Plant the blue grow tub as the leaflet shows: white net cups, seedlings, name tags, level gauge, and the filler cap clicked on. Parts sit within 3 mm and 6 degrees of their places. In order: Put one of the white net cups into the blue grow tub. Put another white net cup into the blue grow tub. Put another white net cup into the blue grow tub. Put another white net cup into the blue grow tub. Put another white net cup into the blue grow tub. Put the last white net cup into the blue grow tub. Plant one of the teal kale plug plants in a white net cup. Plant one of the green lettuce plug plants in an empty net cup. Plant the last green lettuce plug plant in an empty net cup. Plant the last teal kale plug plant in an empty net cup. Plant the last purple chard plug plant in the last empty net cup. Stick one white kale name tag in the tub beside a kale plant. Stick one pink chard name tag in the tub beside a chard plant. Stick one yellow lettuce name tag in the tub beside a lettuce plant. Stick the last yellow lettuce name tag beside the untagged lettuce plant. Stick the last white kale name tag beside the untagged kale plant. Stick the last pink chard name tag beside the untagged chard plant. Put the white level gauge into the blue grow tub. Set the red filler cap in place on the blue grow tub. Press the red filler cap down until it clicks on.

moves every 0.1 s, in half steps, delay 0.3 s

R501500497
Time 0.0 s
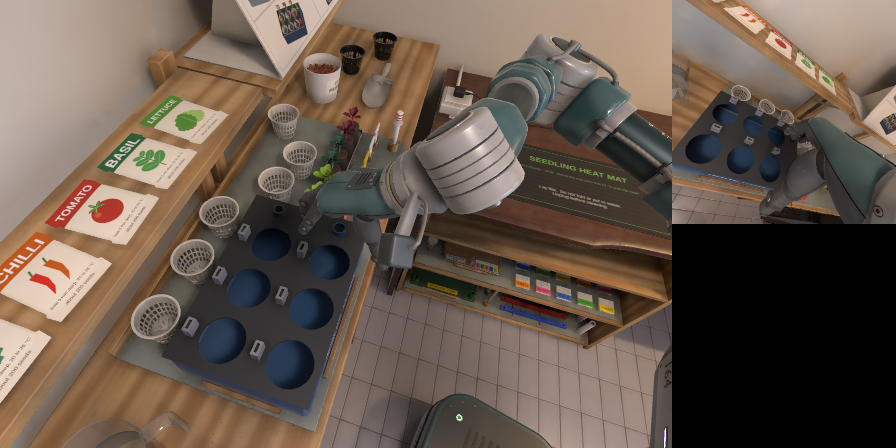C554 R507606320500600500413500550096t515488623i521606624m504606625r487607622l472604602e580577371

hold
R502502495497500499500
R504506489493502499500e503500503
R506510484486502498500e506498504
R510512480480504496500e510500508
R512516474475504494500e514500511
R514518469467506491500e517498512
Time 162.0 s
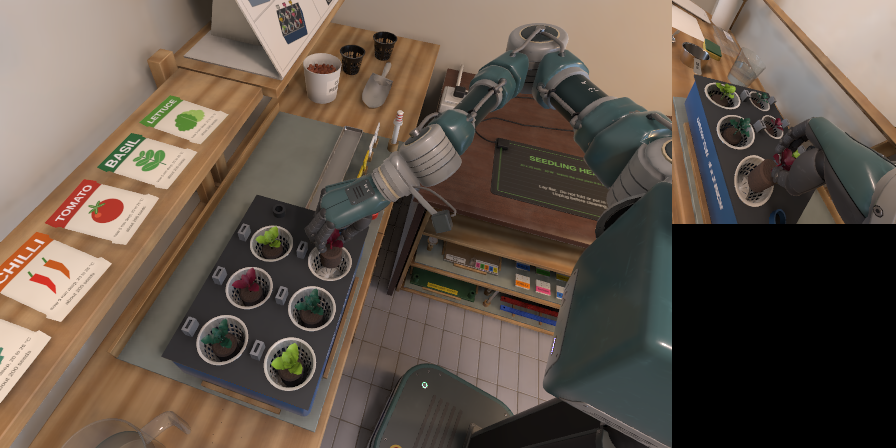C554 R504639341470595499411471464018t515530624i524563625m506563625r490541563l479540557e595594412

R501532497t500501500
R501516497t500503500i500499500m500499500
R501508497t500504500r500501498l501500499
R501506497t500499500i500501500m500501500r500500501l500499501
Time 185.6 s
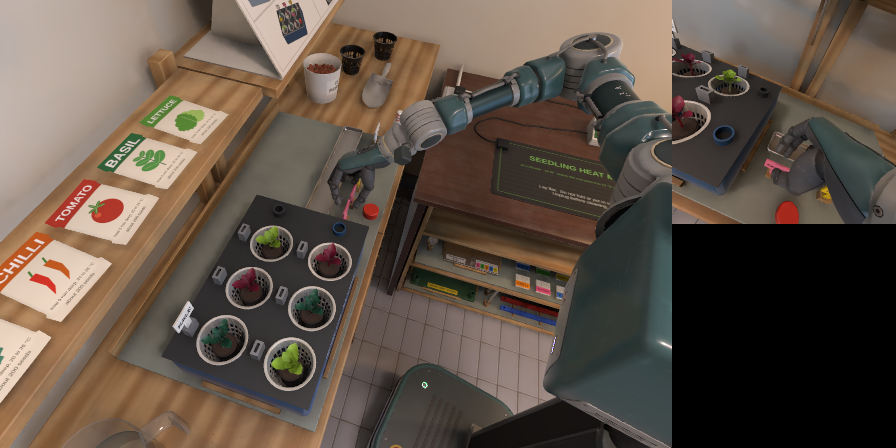C554 R513659382486594469405495531023t515528624i523566625m506566625r490540566l479539560e621595412

R501522497497502499500i500499500m500499500
R500530496t501509498i500496499m500496498r500500498l500500499
R501530497500500500500t500503500i500497500m500497500r499500500l501500500
R501520497t501505499i500497499m500496499r500500499l500500499
R501508497t500498501i500500501m500500501r500500501l500500501
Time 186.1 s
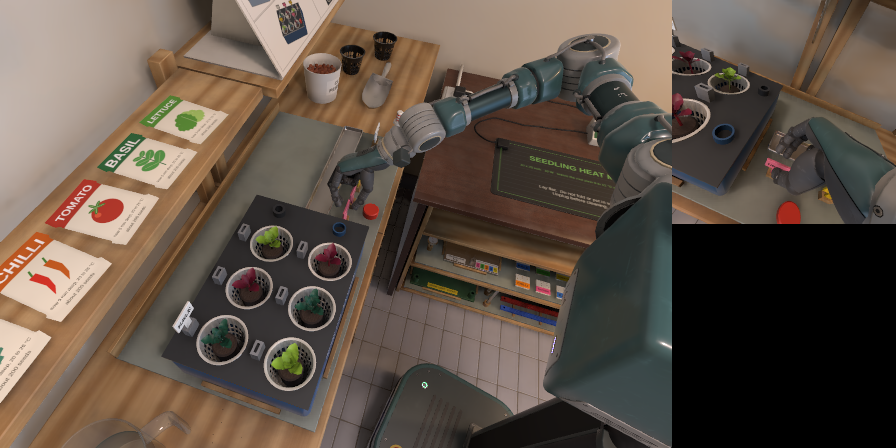C554 R513661382486594469405496531020t515529624i523564625m506564625r490540566l479539560e621596412

R500502496t500502500i500499500m500499500l500500501
Rt501509498i499495499m500496499r500501498l500500498
Rt500499500i500499500m500500501r500500501l501500500
Rt499496501m500501501r500500501
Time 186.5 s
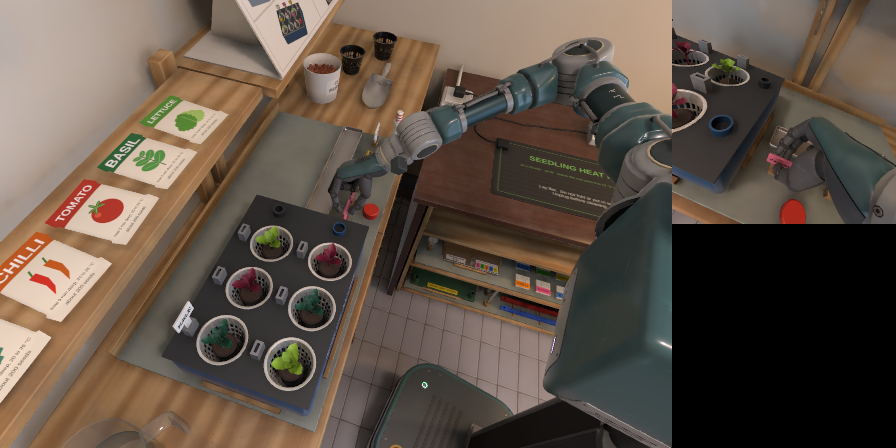C554 R513666382486594468405496531012t516534623i523561625m506561625r490540565l479539559e620598412

Rl500500501
Rm500501500
hold
Rt500501500m500499500
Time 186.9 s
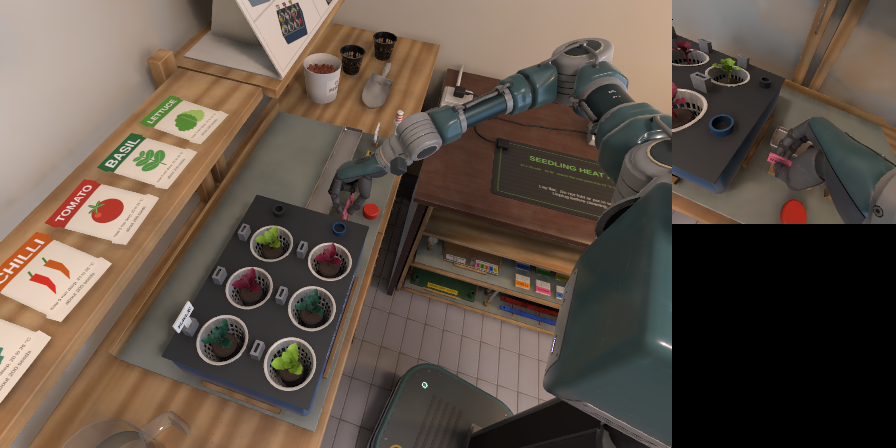C554 R513666382486594468405496531010t515535624i523560625m506560625r490540566l479539559e620598412

Rt500505500i500495500m500495500
Rm500494500
Rt500505500i500495500m500494500
Rt500505500i500494500m500494500
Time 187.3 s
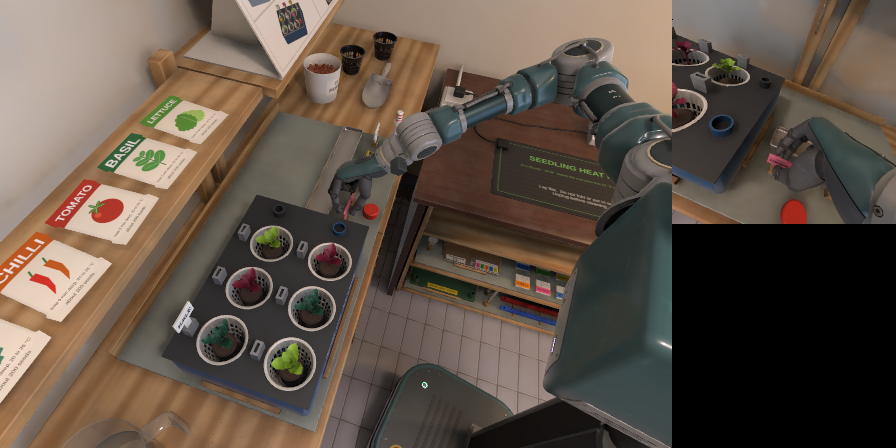C554 R513666382486594468405496531013t515533624i523560625m506561626r490540566l478539559e620598412

hold
Rt500505498i500498499m500497498r500500499
Rt501514494i499496497m499494496r500500497l501500498
Rt503521491i498492496m499491494
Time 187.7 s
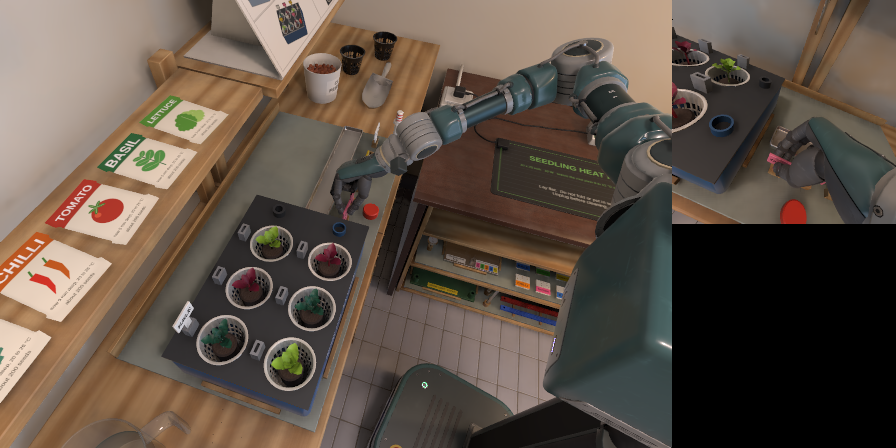C554 R513666382486594468405496531002t515538625i524555626m507554626r490540566l478539559e620598412

R501488497t503521491i498491496r500500497l501501497
R500468496i497490496m499490495r500500497
R492446493r500500497l501500498
R480430485502500499500t502519492r500500497l500500498
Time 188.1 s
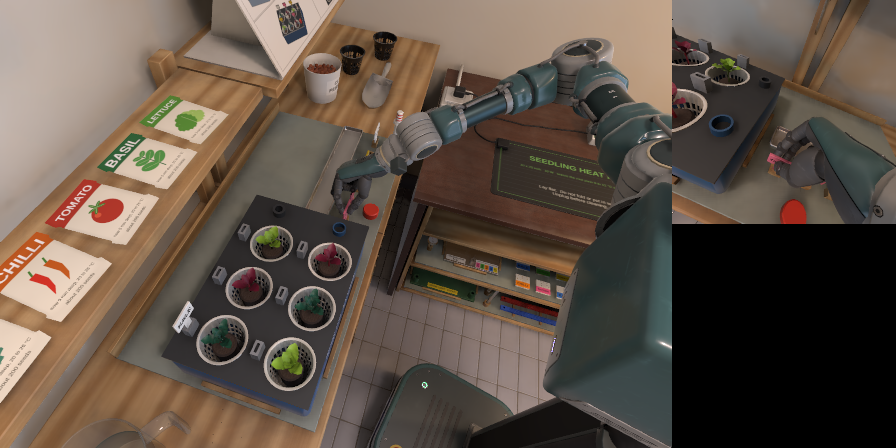C554 R513666382486594468405496531000t515539624i524554625m506553625r490540564l479539558e620598412

R465418477r500500497l500500498e472476506
R454414468504500498500
R446420459r500501497l500501498
R442430450
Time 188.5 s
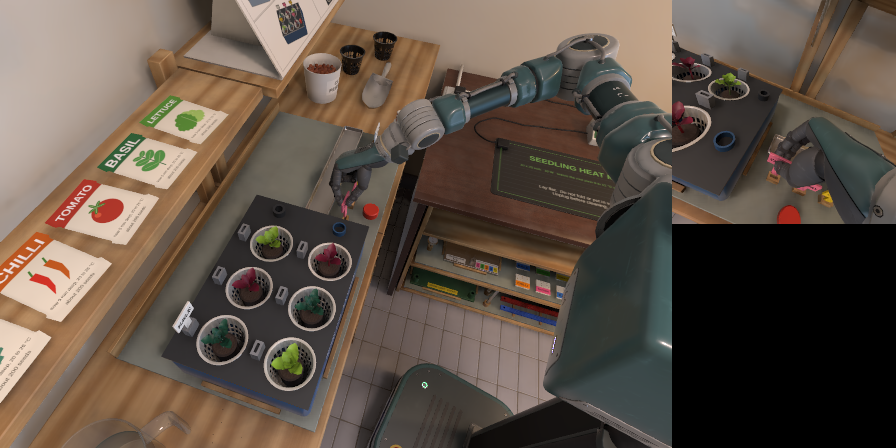C554 R511656381486594469405496531000t515540624i523554625m506553625r490540561l479540555e620595412

R437442441
R433454432r499501499l500501498
R431466426e404490487
R432472424501500502500e406488482
